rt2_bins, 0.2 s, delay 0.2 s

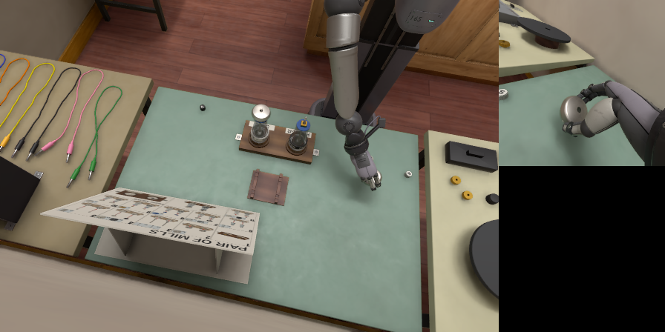R 583 -58 75, -6 44 -89, 94 33 10, 48, tips 13 8 104, 20 69 106, 5 69 105, -8 32 49. Base. Camera 992 -359 897, -40 -7 -91, -21 98 2

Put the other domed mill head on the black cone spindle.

0 128 128 128 128 128 128 151 128 128 128 128 128 128 128 128 128 128 128 128 128 128 128
